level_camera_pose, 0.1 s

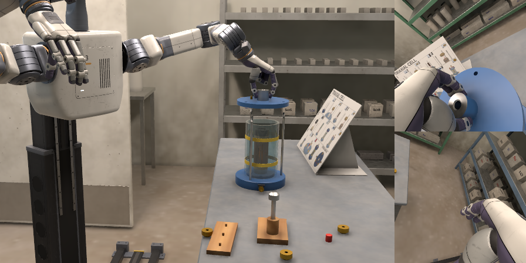R -282 127 1060, 0 100 0, 77 0 -63, 96, tips 15 -12 123, 21 106 124, 4 106 125, -13 107 122, -28 104 102. L 224 260 1671, 2 100 2, -98 2 -19, 30, tips 14 -24 124, 23 -69 125, 7 -69 125, -11 -43 56, -22 -42 51. Base. Camera 577, 0 23 97, 100 0 0
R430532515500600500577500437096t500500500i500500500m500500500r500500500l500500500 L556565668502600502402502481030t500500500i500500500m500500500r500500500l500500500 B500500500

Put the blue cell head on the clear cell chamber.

R429532515500600500577500437096 L556565668501600502412502453015t503463485i498521492m499517493l501501501
